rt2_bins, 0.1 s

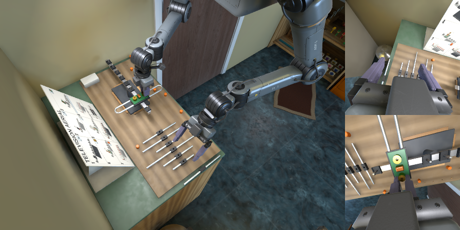R 351 -65 141, 0 0 -100, 4 -100 0, 17. L 371 298 207, 63 11 -76, 17 -98 0, 94. Base. Camera 624 539 967, -32 -43 -84, -84 54 4

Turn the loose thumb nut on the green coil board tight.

0 128 129 128 128 128 88 254 128 128 128 128 128 128 0 128 128 128
